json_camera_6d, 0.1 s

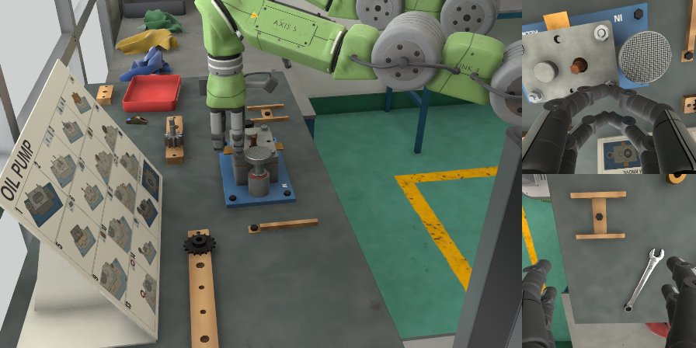R -11 -273 1339, 2 84 54, -99 9 -10, 126, tips 18 -74 147, 18 74 146, -18 74 147, -18 -75 147. L -59 -55 1033, 2 84 54, -4 54 -84, 0, tips 18 6 146, 18 -7 146, -18 -5 146, -18 5 146. Base. Camera 606, -2 -84 -54
{"right": {"position": [-0.011, -0.273, 1.339], "rotation": [0.133, 0.535, -0.835, -0.991, 0.087, -0.102], "gripper": 0.126, "thumb": [0.018, -0.074, 0.147], "index": [0.018, 0.074, 0.146], "middle": [-0.018, 0.074, 0.147], "ring": [-0.018, -0.075, 0.147]}, "left": {"position": [-0.059, -0.055, 1.033], "rotation": [0.999, 0.010, -0.046, -0.044, 0.542, -0.839], "gripper": 0.000, "thumb": [0.018, 0.006, 0.146], "index": [0.018, -0.007, 0.146], "middle": [-0.018, -0.005, 0.146], "ring": [-0.018, 0.005, 0.146]}, "base": [0.000, 0.000, 0.000]}

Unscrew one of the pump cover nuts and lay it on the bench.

{"right": {"position": [-0.011, -0.273, 1.339], "rotation": [0.133, 0.534, -0.835, -0.991, 0.087, -0.102], "gripper": 0.126, "thumb": [0.018, -0.074, 0.146], "index": [0.018, 0.074, 0.147], "middle": [-0.018, 0.074, 0.147], "ring": [-0.018, -0.074, 0.147]}, "left": {"position": [-0.058, -0.055, 1.034], "rotation": [0.993, 0.047, -0.106, -0.114, 0.539, -0.834], "gripper": 0.000, "thumb": [0.019, 0.007, 0.145], "index": [0.018, -0.005, 0.144], "middle": [-0.018, -0.005, 0.144], "ring": [-0.018, 0.005, 0.144]}, "base": [0.000, 0.000, 0.000]}
